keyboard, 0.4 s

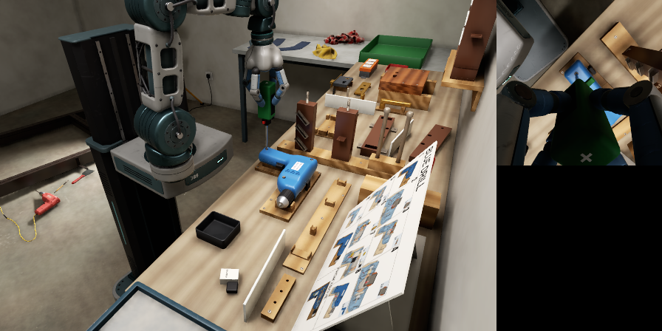R 39 381 937, 5 100 2, 87 -3 -50, 34, tips 0 -24 156, 28 0 157, 0 29 157, -25 0 156. Base. Camera 624, -2 55 83, 100 3 0

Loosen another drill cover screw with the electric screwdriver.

> x15
